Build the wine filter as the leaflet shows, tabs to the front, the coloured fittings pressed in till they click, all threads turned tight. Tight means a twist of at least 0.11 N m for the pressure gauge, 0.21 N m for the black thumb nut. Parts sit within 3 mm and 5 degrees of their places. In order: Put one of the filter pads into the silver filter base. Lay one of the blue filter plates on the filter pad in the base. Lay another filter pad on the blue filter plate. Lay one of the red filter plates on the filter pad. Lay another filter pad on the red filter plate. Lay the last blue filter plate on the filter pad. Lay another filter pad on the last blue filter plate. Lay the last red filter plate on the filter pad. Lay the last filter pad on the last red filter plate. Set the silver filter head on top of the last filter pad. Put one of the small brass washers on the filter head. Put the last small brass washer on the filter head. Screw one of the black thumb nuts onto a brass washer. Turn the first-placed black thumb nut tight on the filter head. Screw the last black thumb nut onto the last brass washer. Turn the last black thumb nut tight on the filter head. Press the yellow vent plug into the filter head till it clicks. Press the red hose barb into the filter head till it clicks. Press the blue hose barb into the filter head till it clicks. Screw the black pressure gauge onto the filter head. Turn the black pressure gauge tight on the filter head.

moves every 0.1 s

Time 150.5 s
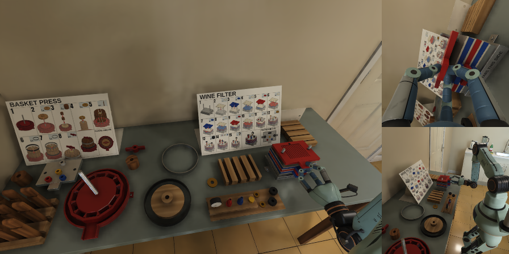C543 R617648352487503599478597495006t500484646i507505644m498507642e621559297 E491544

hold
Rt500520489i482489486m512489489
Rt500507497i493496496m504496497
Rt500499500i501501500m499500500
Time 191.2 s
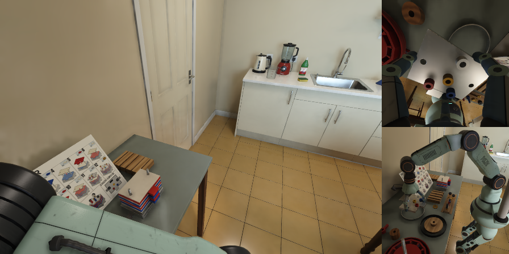C532 R373635261502600499543500590121t500433648i557534648m438536647e451540272 E434532

B487460501
B487460501
B486460500
B486459500
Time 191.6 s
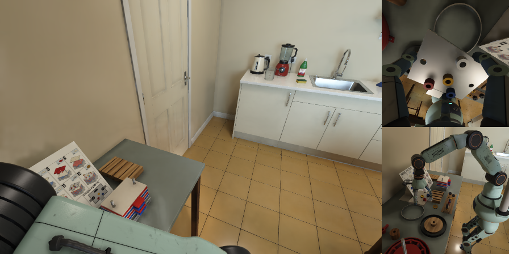C532 R373635261502600499543500590121t500433648i557534648m438536647e451540272 E434532

B486459500
B486460501
B487461501
Rt499535499i445478489m561470488 B487461500
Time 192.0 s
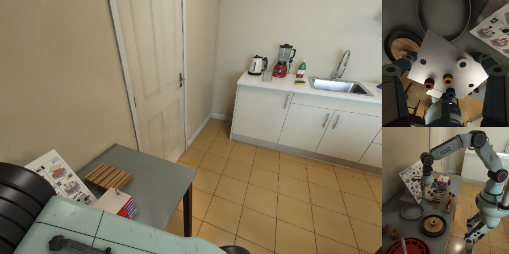C532 R373635261501600499543500590121t500433648i557534648m438536647e451540272 E434532

B487462500
B487462500
B487462500
B487463500
